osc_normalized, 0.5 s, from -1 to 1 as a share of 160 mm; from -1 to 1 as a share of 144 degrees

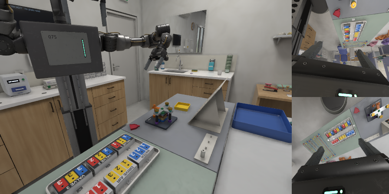R 455 34 571, 0 0 -100, 0 100 0, 110. L 355 403 366, 10 -66 -75, 99 -3 16, 110. Camera 1003 -117 465, -76 55 -33, 60 80 -3

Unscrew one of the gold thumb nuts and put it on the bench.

[0.000, 0.000, 0.000, 0.000, 0.000, 0.000, -1.00, 0.149, -0.333, -0.072, 0.033, -0.187, -0.292, -1.00]
